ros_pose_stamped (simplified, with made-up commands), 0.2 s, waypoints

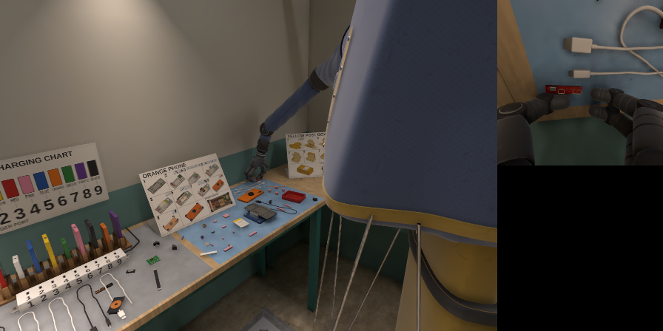R 640 -891 7, 28 -2 -96, 52 85 13, 30, tips 0 -27 158, 15 25 160, -15 25 160. Base. Camera 155 648 676, 30 -89 -33, -95 -30 -5
pose: {position: {x: 0.6402, y: -0.8911, z: 0.0067}, orientation: {x: 0.276, y: 0.950, z: 0.030, w: 0.140}}
gripper: {position: 0.0298}
thumb: {thumb_x: 0.0000, thumb_y: -0.0271, thumb_z: 0.1583}
index: {index_x: 0.0152, index_y: 0.0252, index_z: 0.1602}
middle: {middle_x: -0.0152, middle_y: 0.0252, middle_z: 0.1603}
base: {forward: 0.0000, left: 0.0000, turn_left: 0.000}

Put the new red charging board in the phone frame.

pose: {position: {x: 0.6413, y: -0.8922, z: 0.0104}, orientation: {x: 0.277, y: 0.950, z: 0.031, w: 0.140}}
gripper: {position: 0.0300}
thumb: {thumb_x: 0.0000, thumb_y: -0.0273, thumb_z: 0.1586}
index: {index_x: 0.0152, index_y: 0.0251, index_z: 0.1601}
middle: {middle_x: -0.0152, middle_y: 0.0246, middle_z: 0.1601}
